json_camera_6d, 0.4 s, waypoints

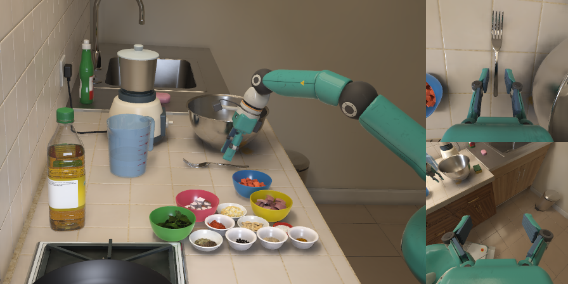R 735 -250 1794, -81 29 51, 44 -28 85, 96. L 42 29 1658, -42 83 36, -10 -44 89, 32. Camera 696, 8 -92 -38
{"right": {"position": [0.735, -0.250, 1.794], "rotation": [-0.392, -0.915, -0.099, 0.441, -0.281, 0.852], "gripper": 0.096}, "left": {"position": [0.042, 0.029, 1.658], "rotation": [-0.901, -0.340, -0.271, -0.104, -0.437, 0.893], "gripper": 0.032}}

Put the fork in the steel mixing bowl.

{"right": {"position": [0.735, -0.250, 1.795], "rotation": [-0.391, -0.915, -0.099, 0.441, -0.281, 0.852], "gripper": 0.096}, "left": {"position": [0.041, 0.060, 1.673], "rotation": [-0.902, -0.341, -0.263, -0.096, -0.436, 0.895], "gripper": 0.032}}
